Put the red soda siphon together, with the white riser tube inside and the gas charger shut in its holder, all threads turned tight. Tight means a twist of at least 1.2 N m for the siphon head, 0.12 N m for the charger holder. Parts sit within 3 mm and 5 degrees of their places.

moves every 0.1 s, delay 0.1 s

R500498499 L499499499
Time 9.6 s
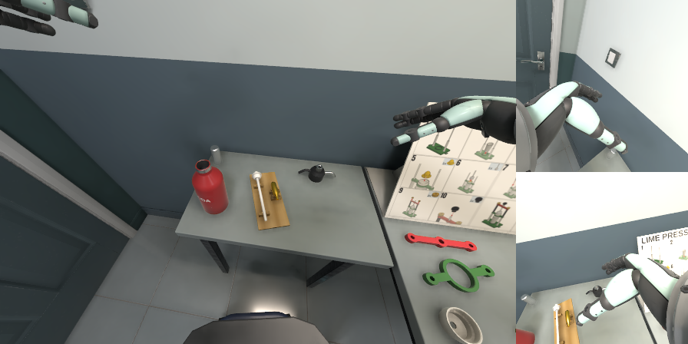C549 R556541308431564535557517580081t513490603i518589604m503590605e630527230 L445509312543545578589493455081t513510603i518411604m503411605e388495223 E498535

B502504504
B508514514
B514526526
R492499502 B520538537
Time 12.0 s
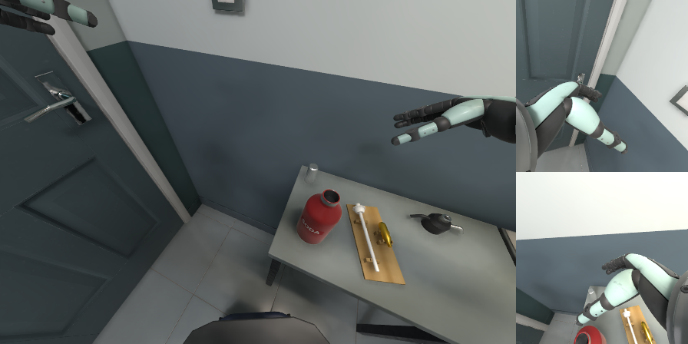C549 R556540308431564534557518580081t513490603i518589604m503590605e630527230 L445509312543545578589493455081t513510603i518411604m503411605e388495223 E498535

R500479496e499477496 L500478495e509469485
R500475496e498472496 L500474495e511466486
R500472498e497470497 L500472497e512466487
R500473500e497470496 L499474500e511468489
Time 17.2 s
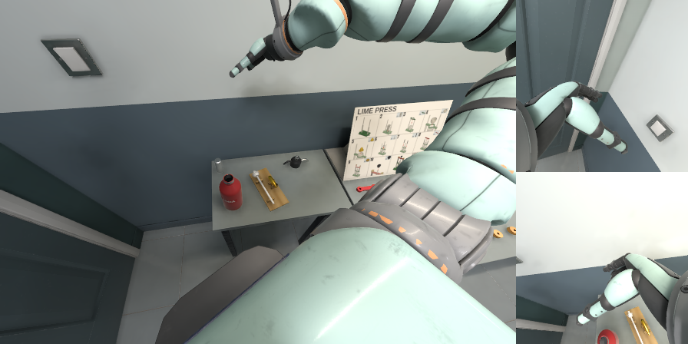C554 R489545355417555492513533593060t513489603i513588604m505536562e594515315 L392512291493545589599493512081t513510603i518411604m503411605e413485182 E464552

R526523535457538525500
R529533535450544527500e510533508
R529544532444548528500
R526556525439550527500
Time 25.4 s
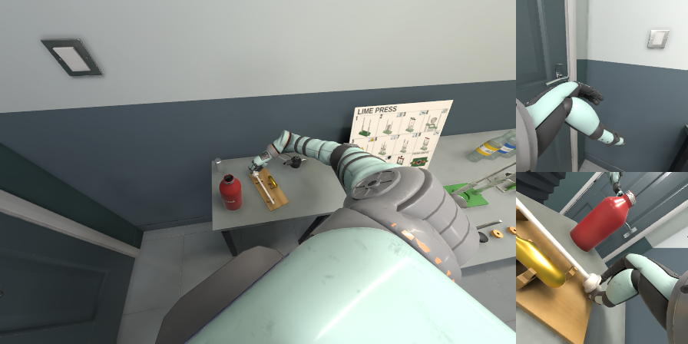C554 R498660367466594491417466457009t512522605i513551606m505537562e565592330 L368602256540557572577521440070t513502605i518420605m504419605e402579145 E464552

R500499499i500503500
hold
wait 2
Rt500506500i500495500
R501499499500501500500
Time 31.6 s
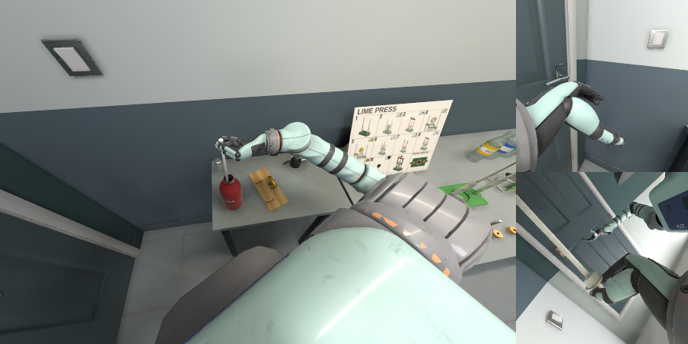C554 R476579332409495542458495409000t513529604i513547605m505538553e589599307 L368602256540557572577521440070t513502605i518420605m504419605e402579146 E464552

hold
R500496500
R500493500
R500489500
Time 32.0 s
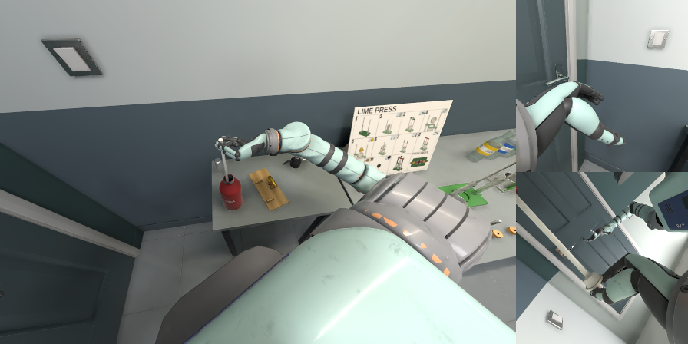C554 R476579332409495542458494409000t513529604i513547605m505538553e589599307 L368602256540557572577521440070t513502605i518420605m504419605e402579146 E464552

R501487500
R501488500
R501491500
hold
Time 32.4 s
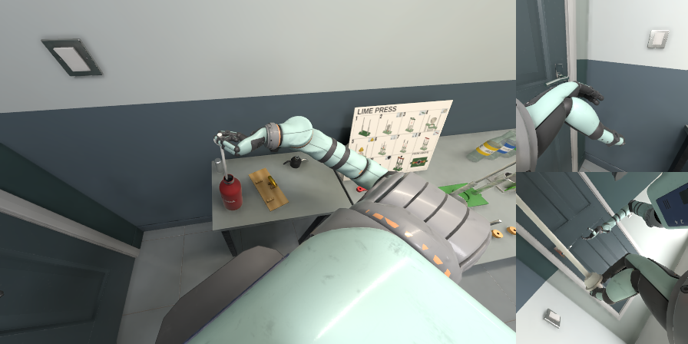C554 R476574332409495542458495409000t513529604i513547605m505538553e590596309 L368602256540557572577521440070t513502605i518420605m504419605e402579146 E464552

hold
hold
R501499499501500500500
R501501499503500500500
R501504499504500499500
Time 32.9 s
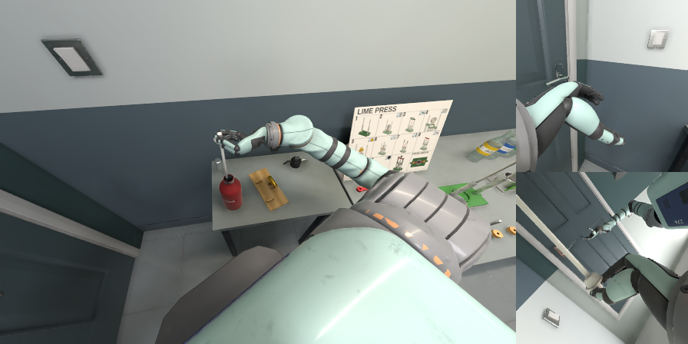C554 R476574332409494542458496409000t513529604i513547605m505538553e590596310 L368602256540557572577521440070t513502605i518420605m504419605e402579146 E464552

R501506499503500499500
R501508499502500500500
R501508499
R501506499
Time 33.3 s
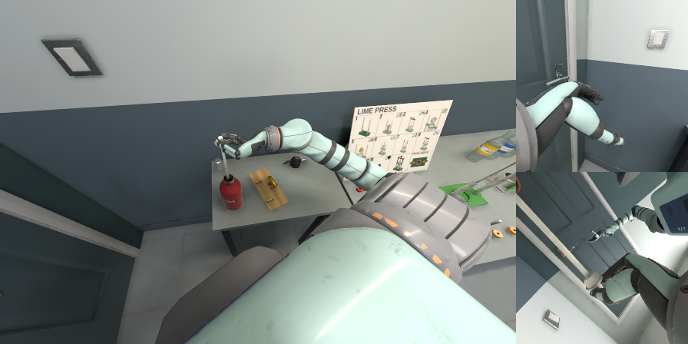C554 R476578332409493542458500409000t513529604i513547605m505538553e590597309 L368602256540557572577521440070t513502605i518420605m504419605e402579146 E464552

R501504499
hold
R501500500
R501499500
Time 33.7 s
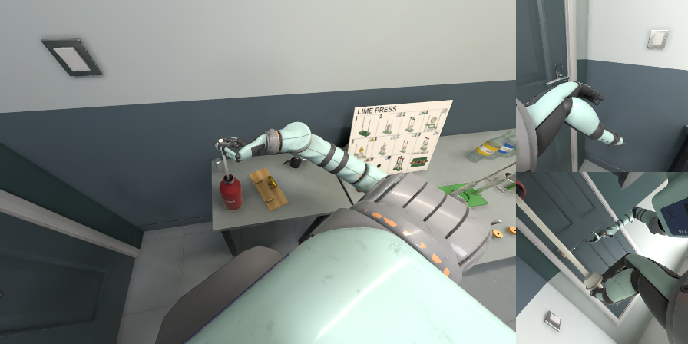C554 R476579332409493541458500409000t513529604i513547605m505538553e590598307 L368602256540557572577521440070t513502605i518420605m504419605e402579146 E464552

hold
R501499500
R500506500
R500514500
R501526499501500500500
R501537499
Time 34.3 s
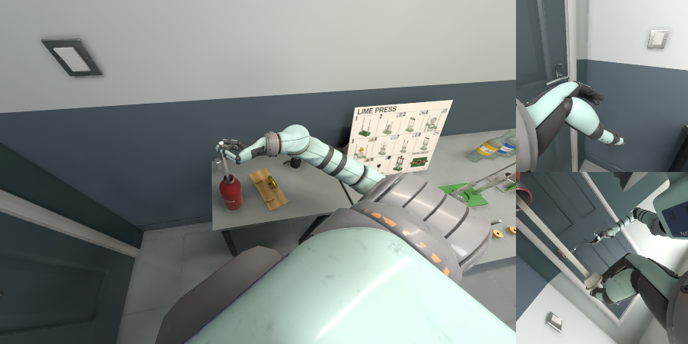C554 R476583332409493542458500409000t513529604i513547605m505538553e589600306 L368602256540557572577521440070t513502605i518420605m504419605e402579146 E464552

R501545499
R501547499
R501544500
R501539500
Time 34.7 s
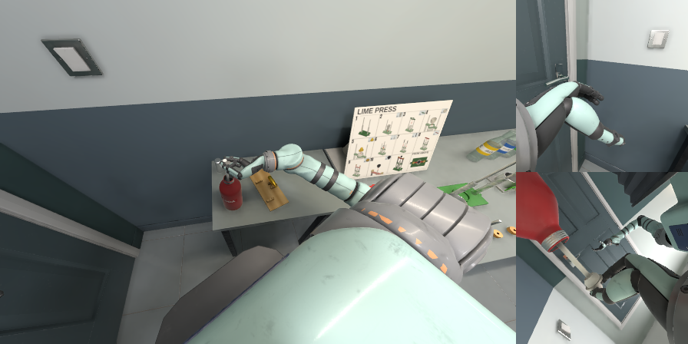C554 R476599332409492541459500409000t513529604i513547605m505538553e587607297 L368602256540557572577521440070t513502605i518420605m504419605e402579146 E464552

R501530500
R501521499
R501513500
R501506500
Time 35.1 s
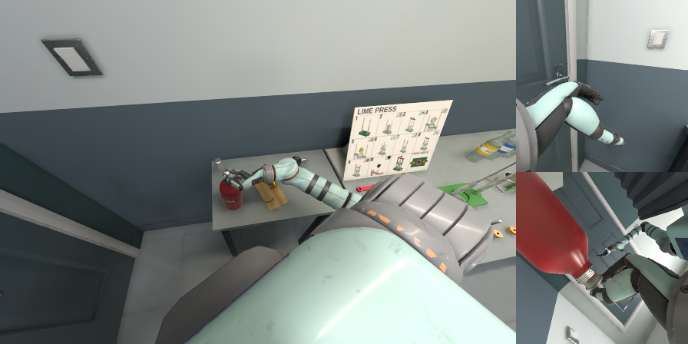C554 R477616332409492541459500409000t514529604i513547605m505538553e584611292 L368602256540557572577521440070t513502605i518420605m504419605e402579146 E464552

R501502500
R500501500
Rt500510497
hold
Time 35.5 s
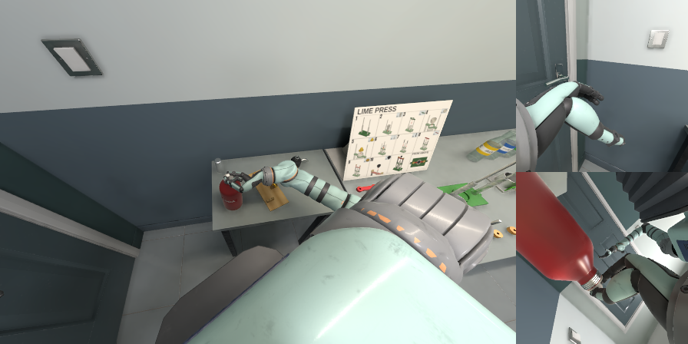C554 R476619332409493541458500409000t513529604i513547605m505538553e583611292 L368602256540557572577521440070t513502605i518420605m504419605e402579146 E464552

hold
Lt500501500i500498500
Lt500508498i500490497m500495499
Lt498518494i500480492m500484495
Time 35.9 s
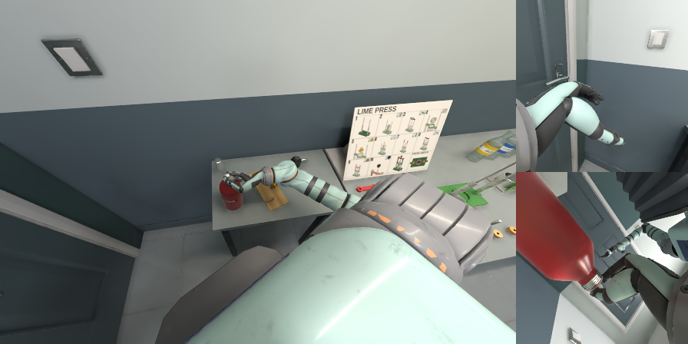C554 R476619332409493541458500409000t513530604i513547605m505538553e583611292 L368602256540557572577521440070t513502605i518419605m504419605e402579146 E464552

Lt500524488i500477488m500476490
Lt498522486i500480487m500476487
Lt501514489i500488491m500484490
hold
